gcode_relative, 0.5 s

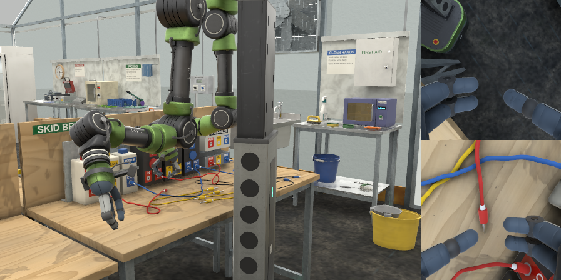R 366 -274 78, 20 0 -98, 97 13 20, 27, tips 0 -22 130, 12 22 130, -12 22 131. L 97 621 203, -24 -11 -97, -42 91 0, 27, tips 0 23 130, 12 -22 131, -12 -21 131. Base. Camera -368 1404 546, 29 -95 -16, -96 -29 0

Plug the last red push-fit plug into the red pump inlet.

T1 G91 G1 X0.5 Y-0.1 Z-32.5 A0.4 B2.1 C-1.0 S27.1
T2 G91 G1 X0.0 Y0.0 Z0.0 A0.0 B0.0 C0.0 S27.3
